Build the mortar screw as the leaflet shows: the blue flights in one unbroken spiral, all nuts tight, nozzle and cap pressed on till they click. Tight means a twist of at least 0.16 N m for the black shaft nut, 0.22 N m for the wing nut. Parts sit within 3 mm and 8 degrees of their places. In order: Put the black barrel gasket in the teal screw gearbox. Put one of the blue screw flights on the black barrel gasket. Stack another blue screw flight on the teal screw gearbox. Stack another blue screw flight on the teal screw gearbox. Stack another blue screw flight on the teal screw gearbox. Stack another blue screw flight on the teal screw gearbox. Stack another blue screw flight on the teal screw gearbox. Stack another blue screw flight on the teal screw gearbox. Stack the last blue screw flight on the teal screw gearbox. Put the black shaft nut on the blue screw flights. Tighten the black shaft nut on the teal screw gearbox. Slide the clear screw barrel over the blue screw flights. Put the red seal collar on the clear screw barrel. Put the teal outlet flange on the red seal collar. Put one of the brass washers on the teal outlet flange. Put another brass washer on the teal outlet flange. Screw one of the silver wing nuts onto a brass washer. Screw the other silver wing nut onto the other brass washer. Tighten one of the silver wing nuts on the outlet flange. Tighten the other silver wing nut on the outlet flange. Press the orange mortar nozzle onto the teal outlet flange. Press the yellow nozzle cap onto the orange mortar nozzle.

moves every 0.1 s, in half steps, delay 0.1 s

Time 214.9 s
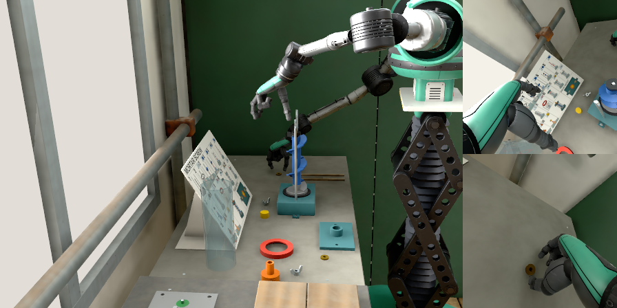C518 R537688767498600500412498547026t515518624i515575625m506543574r490540566l479539559e636601761 L527605651501600493584495446096t515511623i524395625m506394626r490459565l478461559e584533570

L416498394497504505500r500501501
L419512391497502505500
L423518390
L426524392500498502500
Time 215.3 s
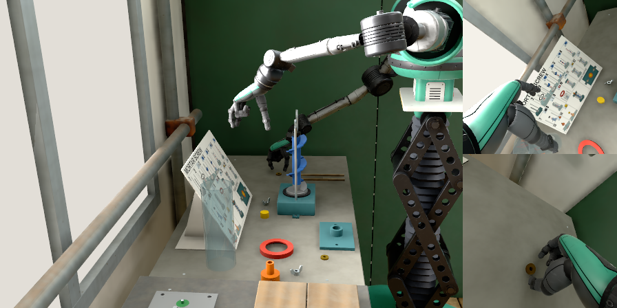C518 R537688767498600500412498547026t515518624i515575625m506543574r490540566l479539559e636601761 L510606630499600492583496444096t515512623i524395624m506394626r490460566l478461560e590535565

L430532391504496501500
L434542390504494501500
L438550393506492499500
L444556400506490499500
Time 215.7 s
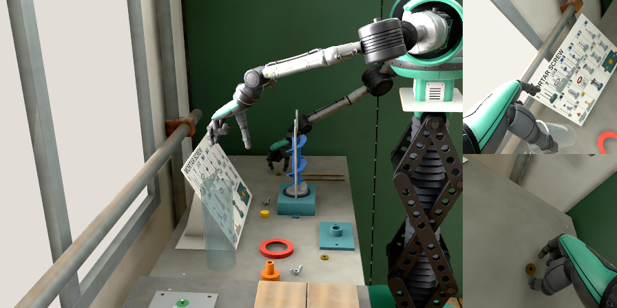C518 R537688767498600500412498547026t515518624i515575625m506543574r490540566l479539559e636601761 L495614608500600494585497447096t515512623i524395624m506394626r490460566l478461560e589539565

L454558416506490499500e473528527
L467556436506492499500
L478548460
L491540479502498501500
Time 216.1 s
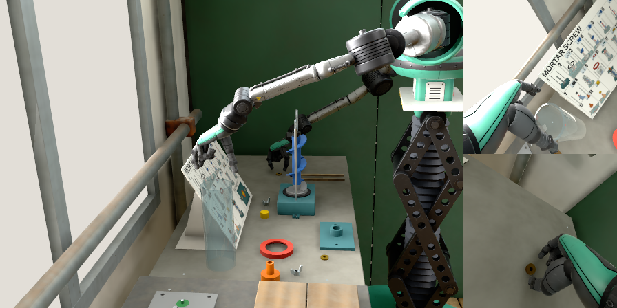C518 R537688767498600500412498547026t515518624i515575625m506543574r490540566l479539559e636601761 L486625592502600499588498452096t515512623i524395624m506394626r490460566l478461560e584545570

L497522495
hold
L500500500
hold
hold
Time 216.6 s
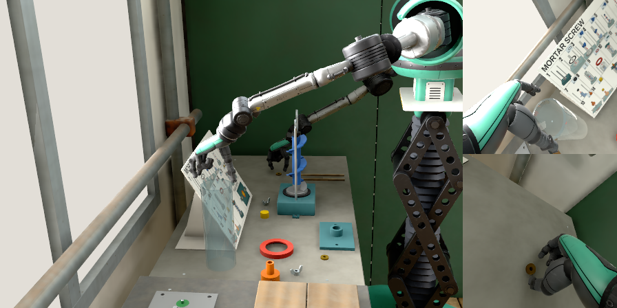C518 R537688767498600500412498547026t515518624i515575625m506543574r490540566l479539559e636601761 L485629590501600500588499452096t515512623i524395624m506394626r490460566l478461560e582549572

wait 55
L502506500
L503516497500498498500
L503530497
L501538498500500500500
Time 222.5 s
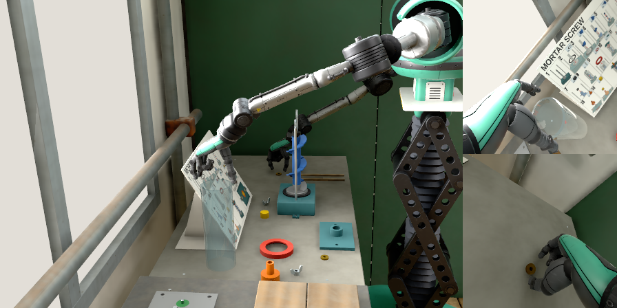C518 R537688767498600500412498547026t515518624i515575625m506543574r490540566l479539559e636601761 L486631590502600500588498453096t515512623i524395624m506394626r490460566l478461560e582551573

L500536500
L500526500
hold
hold
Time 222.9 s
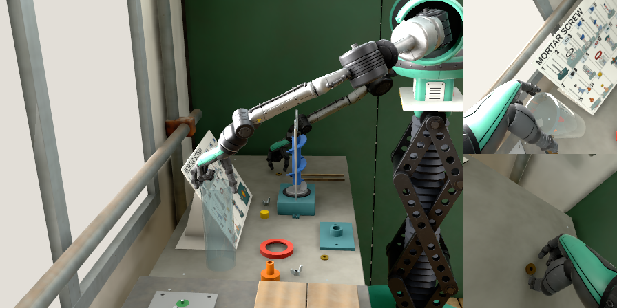C518 R537688767498600500412498547026t515518624i515575625m506543574r490540566l479539559e636601761 L486638590502600500588499453096t515512623i524395624m506394626r490460566l478461560e581554575

hold
Lt500490502i500505501m500505500
hold
Li500506501
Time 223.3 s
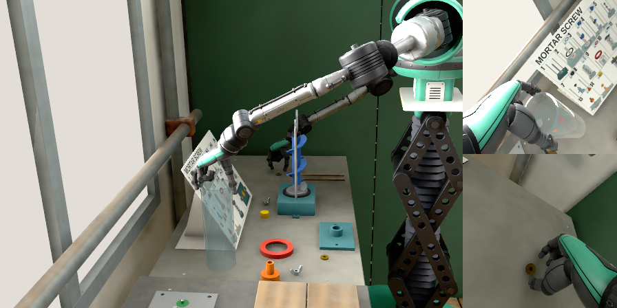C518 R537688767498600500412498547026t515518624i515575625m506543574r490540566l479539559e636601761 L486638590501600500588499453096t515508624i524398625m506396625r490460566l478461560e581554575

Lt500501500i500505500m500505500
Lt500502500
Li500504500m500505500
Li500504500m500505500
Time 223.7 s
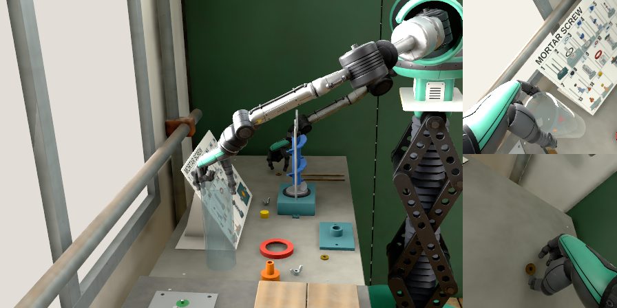C518 R537688767498600500412498547026t515518624i515575625m506543574r490540566l479539559e636601761 L486638590501600500588499453089t515507624i524404626m506402625r490460566l478461560e581554575

Li500504500m500505500
Lt500499500i500504500m500505500
Lt500498501i500499500m501500500
Lt500484503i499505501m500506500r500500499l501500498
Lt501469503i499512501m500512499r500500497
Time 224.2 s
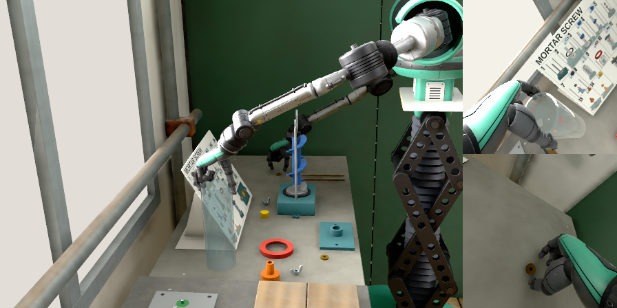C518 R537688767498600500412498547026t515518624i515575625m506543574r490540566l479539559e636601761 L486638590501600500588499453087t515508624i524406626m506406625r490460566l478461560e581554575

Lt501460500i499518500m499518498l501500497
Lt502464500i499519500r500500497
Lt501467500i499521500m500520498r500500497l501500497
Lr500500497
Lr500500497l501500498
